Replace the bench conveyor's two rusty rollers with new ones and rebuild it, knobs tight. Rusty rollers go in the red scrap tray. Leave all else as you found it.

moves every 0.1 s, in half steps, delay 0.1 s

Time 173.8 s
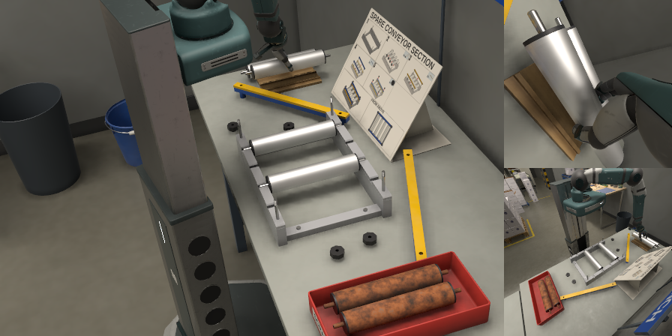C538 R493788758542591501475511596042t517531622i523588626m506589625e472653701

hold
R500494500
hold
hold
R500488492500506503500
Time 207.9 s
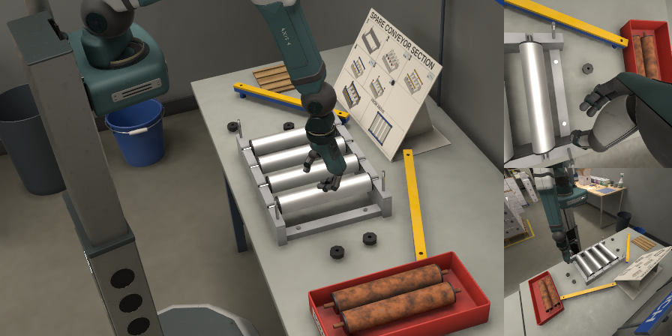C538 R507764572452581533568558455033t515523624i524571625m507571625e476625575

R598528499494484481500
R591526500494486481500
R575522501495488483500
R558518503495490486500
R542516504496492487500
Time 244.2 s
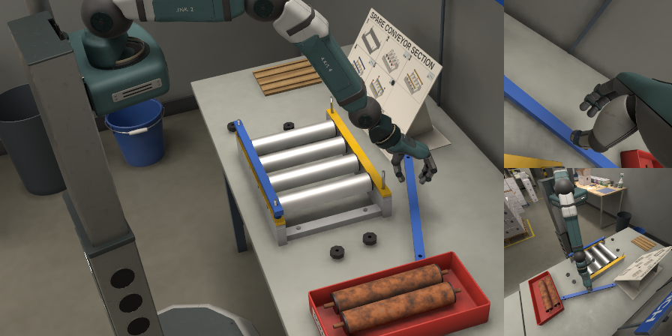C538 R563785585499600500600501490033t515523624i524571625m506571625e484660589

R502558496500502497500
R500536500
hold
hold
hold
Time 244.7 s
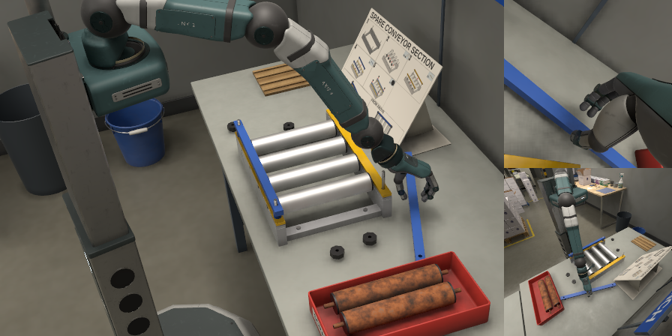C538 R563794584500600500599500489033t515523624i524571625m506571625e483670588

hold
R499514499
R499530499
R499536499
R500530500
R500518500
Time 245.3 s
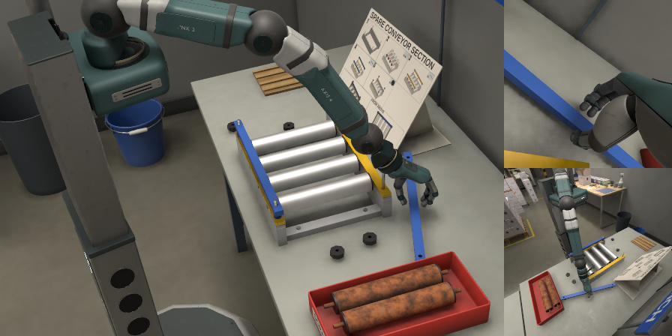C538 R563800584500600500599500489033t515523624i524571625m506571625e481678589

hold
hold
Rt500505500i500495500m501495500
Rt500511500i500489500m501489500
Rt500508500i500492500m500492500
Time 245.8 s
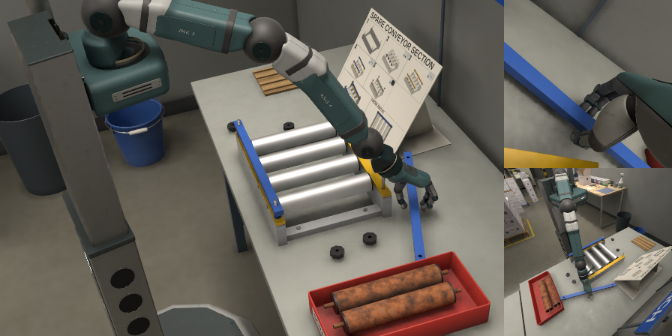C538 R563801584500600500599500489025t515527624i524567625m507567625e481678589

Rt501504500i500499500m500499500
Rt501508498i499498499m499498498
Rt502514496i499495498m500495497
Ri499494498
R500490500t501513496i499492498m500492498
R500478500
R500472500
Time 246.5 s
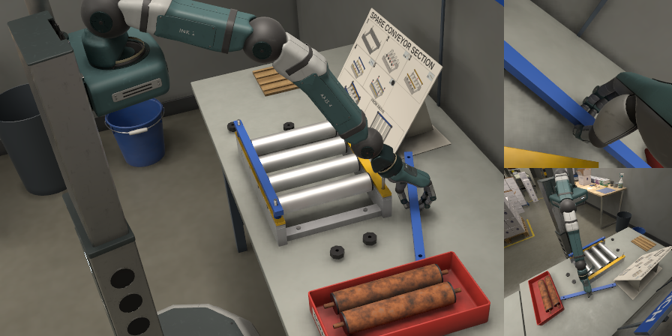C538 R563800584500600500599500489017t515531624i523564625m507564625e482676588

R500474500
R500484500
R500494500
hold
R500498500
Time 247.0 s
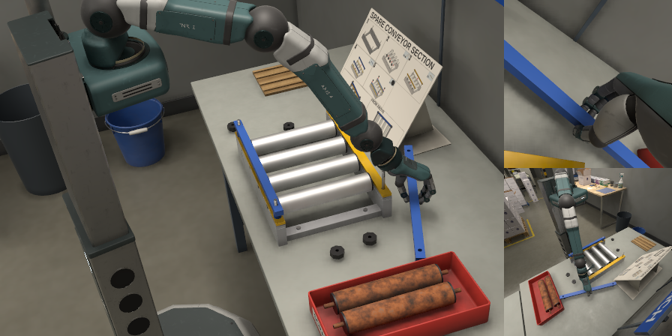C538 R563796584500600500599500489017t515531624i523563625m507563625e482672588

R499496501
R498484504
R497466506500498500500
R494442511
R492420515500498500500
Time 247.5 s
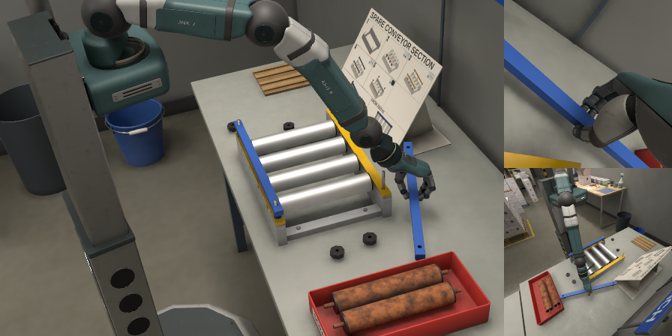C538 R562791585500600500600500490017t515531624i523563625m507563625e484663589

R488406519500496500500
R486400524
R480402535500494503500
R474408546500492503500
R467424561500488500500
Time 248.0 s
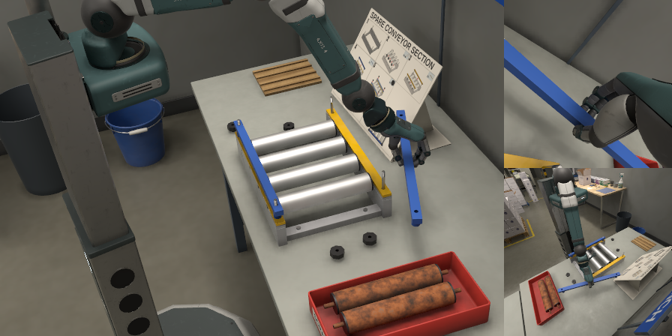C538 R558765592501600500600499494017t515531624i523563625m507563625e482635593

R459444574500486500500
R461466569500488503500
R468484560501490501500
R477494546500492500500
R480498538500492500500
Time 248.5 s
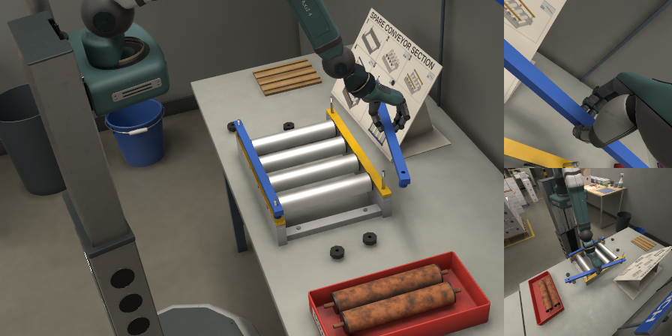C538 R549755608501600500600499505017t515531624i523563625m507563625e479624601

R474502546500490500500
R467504561500488500500
R458508575500484500500
R453516585500482500500
R458530575500484500500t500513496
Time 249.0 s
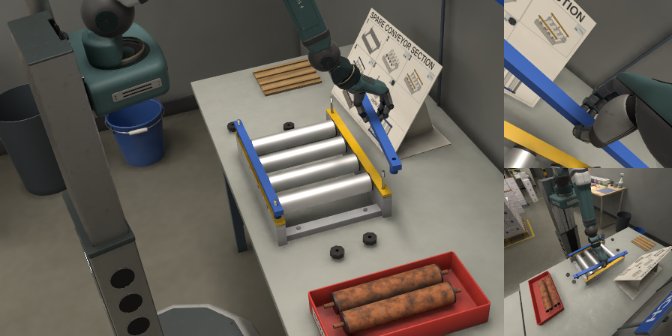C538 R540756623502600500599499517017t515531624i523563625m507563625e477623611

R467540561501488501500
R477542540501492501500
R489534521500494500500
R495518510
hold
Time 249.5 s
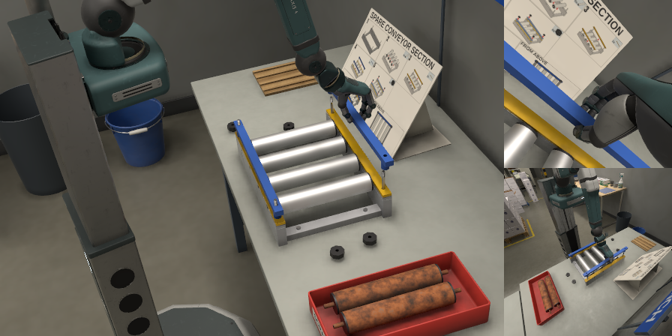C538 R533766635501600499597499526017t514531624i523563625m507563625e478630617

hold
hold
R499500499503502500500
R497502497504504499500
hold
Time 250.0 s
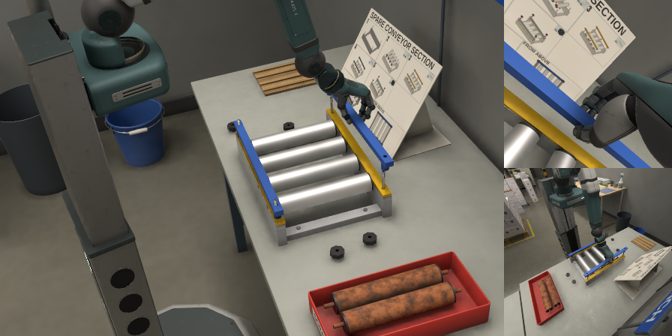C538 R533766635501600501597499524017t514531624i523563625m507563625e478630617

hold
R500500500
hold
hold
R499504499
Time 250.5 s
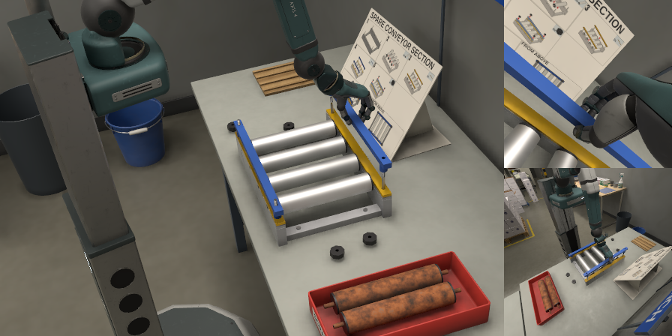C538 R533766635502600501597498524017t514531624i523563625m507563625e478631617

R499508499
R500510500
R500510500
R500506500
hold
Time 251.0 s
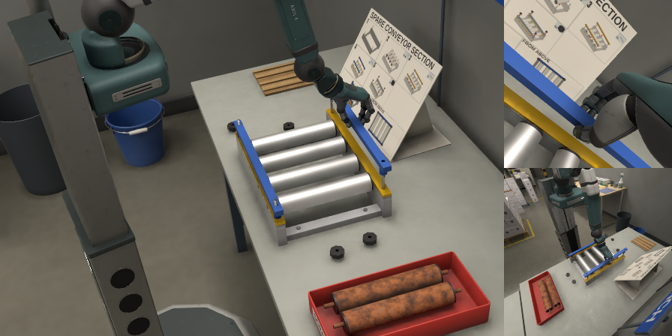C538 R533769635502600501597498524017t514531624i523563625m507563625e479633617

hold
R501502499500502500500
R501504499
R500504500
R499504499500500500500
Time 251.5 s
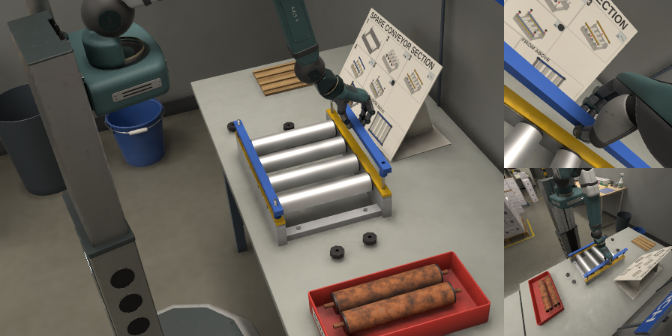C538 R533770635502600501597498523017t514531624i523563625m507563625e479634617

hold
R500500500
hold
hold
R499502501497496500500
R499508501496494498500
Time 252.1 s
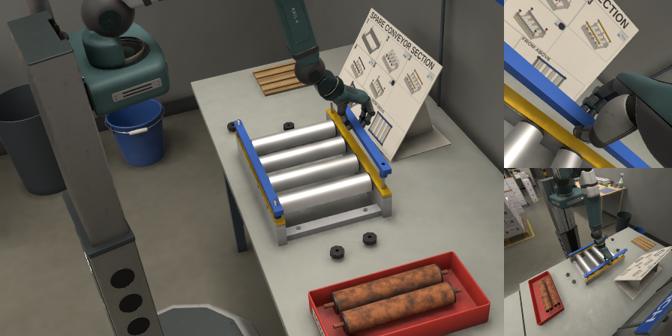C538 R533770635502600501597498523017t514531624i523563625m507563625e479634617

R499518501496494498500
R500528500
R500538500
R500540500
R499532501
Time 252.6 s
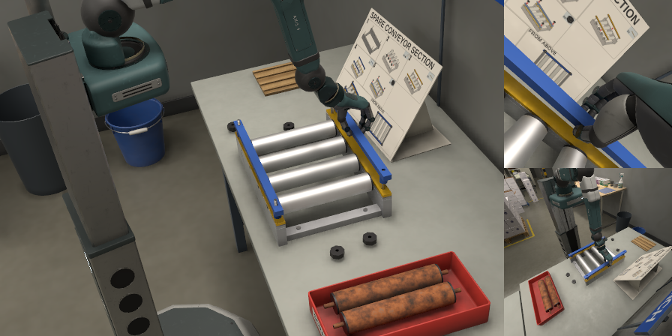C538 R533778635502600499596498527017t515531624i523563625m507563625e481642618

R499520501
R500508500
hold
R500500500
hold
Rt500510497i500495498m499495497
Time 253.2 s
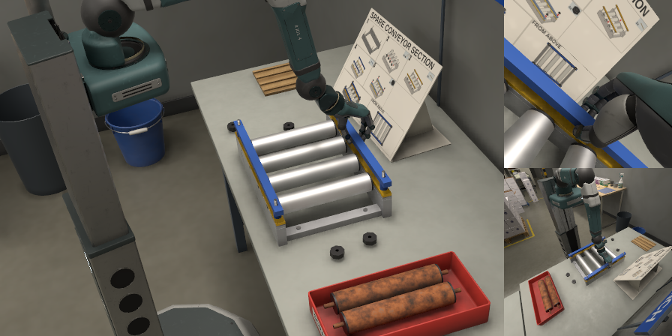C538 R533782635502600499596498527018t515530624i524564625m506563625e481645618

Rt500503499i500498499m500498499
Rt500499500i500501500m500501500
Rt500497500i500503500m500503500
Rt500495500i500505500m500505500
Rt500493500i500507500m500508500
Ri500505500m500505500
Rt500497500
R500498500
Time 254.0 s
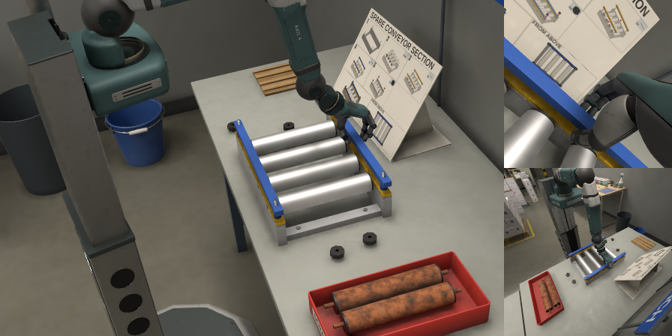C538 R533782635502600499596498527033t515523624i524571625m507571625e481645618

R500484500
R500470497t500498500i500502500m500502500
R499464484500504500500
R498464466500506500500t500495500i500505500m500505500
R498464442500512500500
